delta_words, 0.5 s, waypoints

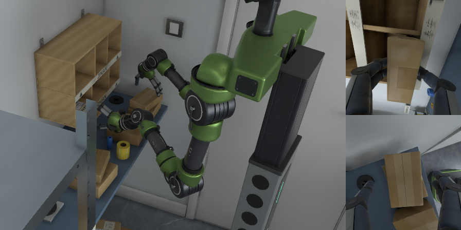R 3 1183 1896, 13 97 21, 85 -1 -53, 124, tips 0 -71 145, 12 69 147, -12 70 147. L -229 1104 1525, -95 -8 31, -7 100 5, 43, tips 0 30 145, 12 -30 146, -12 -31 146. Base. Camera 1320, 6 57 82, 99 -11 0

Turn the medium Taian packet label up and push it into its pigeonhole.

R down 1 away 1 tipaway 0 open 1t500500500i500500500m500500500 L left 9 down 3 away 3 tipaway 0 close 15t500472491i500526491m500526491 B500500500
